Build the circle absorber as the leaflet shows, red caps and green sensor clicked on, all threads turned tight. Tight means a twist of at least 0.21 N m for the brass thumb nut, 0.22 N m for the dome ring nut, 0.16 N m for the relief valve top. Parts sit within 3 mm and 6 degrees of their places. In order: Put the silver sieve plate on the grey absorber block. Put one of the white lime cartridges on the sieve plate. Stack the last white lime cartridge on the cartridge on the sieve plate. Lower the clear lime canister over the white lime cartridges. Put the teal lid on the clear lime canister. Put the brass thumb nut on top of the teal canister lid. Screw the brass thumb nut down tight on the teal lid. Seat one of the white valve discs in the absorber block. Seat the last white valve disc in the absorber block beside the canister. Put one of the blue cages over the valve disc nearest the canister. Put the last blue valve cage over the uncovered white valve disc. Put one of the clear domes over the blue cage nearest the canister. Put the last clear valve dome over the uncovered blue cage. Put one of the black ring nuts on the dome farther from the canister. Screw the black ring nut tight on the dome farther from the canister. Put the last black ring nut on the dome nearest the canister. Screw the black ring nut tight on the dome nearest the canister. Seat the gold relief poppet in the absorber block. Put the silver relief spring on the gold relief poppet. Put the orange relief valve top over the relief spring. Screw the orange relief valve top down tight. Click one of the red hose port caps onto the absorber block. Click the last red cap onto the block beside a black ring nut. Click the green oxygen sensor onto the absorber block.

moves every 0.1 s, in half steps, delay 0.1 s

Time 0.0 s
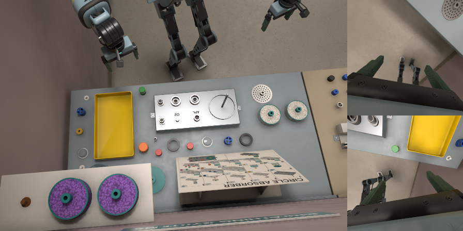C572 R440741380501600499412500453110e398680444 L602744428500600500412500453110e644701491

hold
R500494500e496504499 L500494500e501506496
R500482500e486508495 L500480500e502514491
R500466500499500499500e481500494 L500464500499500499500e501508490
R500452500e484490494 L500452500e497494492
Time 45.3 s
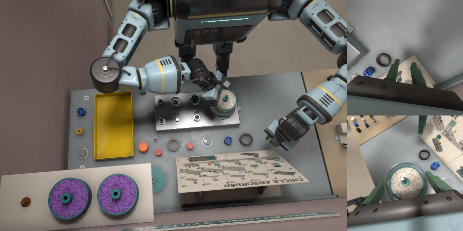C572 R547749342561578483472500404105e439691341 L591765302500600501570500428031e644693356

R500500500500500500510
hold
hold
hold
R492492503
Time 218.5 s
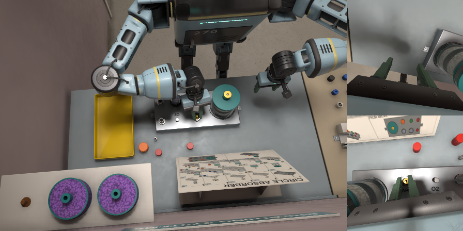C572 R517767328511590459403500475016e435706343 L586755355500600501401500488066e661686371

R499466499
R490458493e486468504
R475460489500500500505
R455480478507500501500
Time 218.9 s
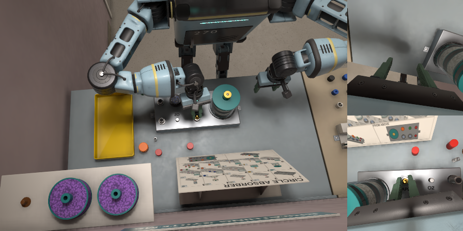C572 R515760327511590459403500475016e434702343 L586755355500600501401500489066e661687371

R433504470516500503511
R420522466522500506500
R414528464527500508506
R412528464532500510500e461494532
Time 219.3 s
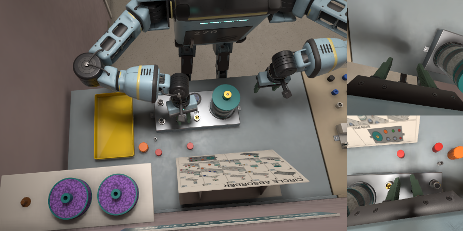C572 R500761320508595470403501475033e422700351 L586754355500600501401500488066e661687371

R412526464533500508505e473494524
R414526464530500508500e482500517
R417528466527500508500
R432532471517500505500
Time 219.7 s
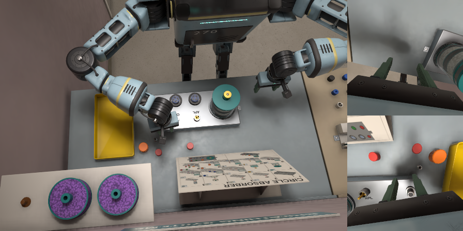C572 R481767312503600494403501475038e416699356 L586754355500600501401500488066e661686371

R452536479509500502500
R474534487
R488528495
R497514497
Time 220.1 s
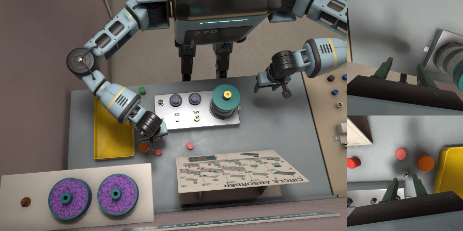C572 R472774308501600500403501475038e415702357 L586755355500600501401500488066e661686371

hold
hold
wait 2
R500510500499500501497
R500520500499500501492
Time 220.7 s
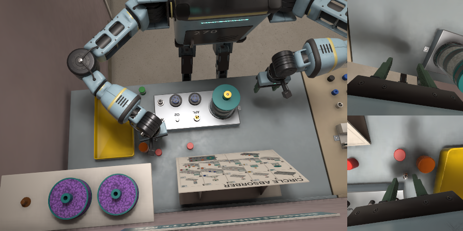C572 R472775308501600500403501475038e415703357 L586755355500600501401500488066e661686371

R500522500
R500520497
R501516499
R500510500
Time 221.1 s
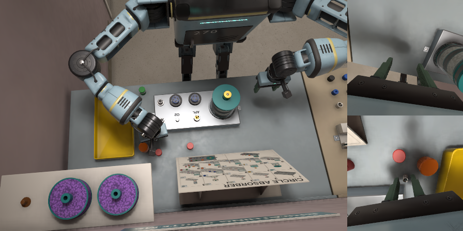C572 R472779308500600499403500475030e415705357 L586755355500600501401500488066e661686371

R499504499
R500502500500500500497
hold
R500500500500500500480
